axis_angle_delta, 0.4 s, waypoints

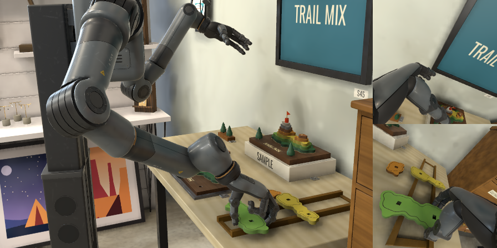R 373 -287 34, 2 2 -100, 100 -7 1, 60, tips 15 6 124, 27 81 125, 6 84 124, -13 40 60. L 490 378 405, 43 -72 -54, -79 -60 17, 96, tips 17 13 122, 29 -106 123, 6 -107 125, -18 -107 121. Base. Camera 112 -1261 566, 10 96 -27, 99 -11 -3

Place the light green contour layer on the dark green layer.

right position: -0.3 3.0 6.6; rotation: 0.00 0.00 1.00 14.0; gripper: 4.5; thumb: 0.4 2.9 -0.4; index: -0.1 -1.7 -0.2; middle: 0.0 -1.2 -0.2; ring: 0.0 0.1 -0.3
left position: 0.0 0.0 0.0
base: 0.0 0.0 0.0
